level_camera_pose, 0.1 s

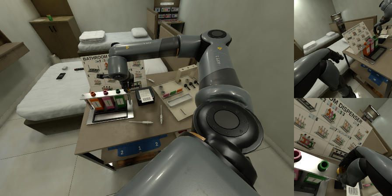R -119 401 438, -1 100 -1, 10 1 100, 18, tips 17 29 123, 25 64 125, 6 64 124, -14 43 56. L -629 260 149, 33 94 6, -15 11 -98, 96, tips 17 13 122, 29 -106 123, 6 -107 125, -18 -107 121. Base. Head -38 48. Camera 563, 0 74 67, 100 0 0
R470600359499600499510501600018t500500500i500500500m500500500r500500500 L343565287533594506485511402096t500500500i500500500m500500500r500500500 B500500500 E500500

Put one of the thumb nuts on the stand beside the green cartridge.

R470600359500600500553500585003t502518494i499488496m500490496
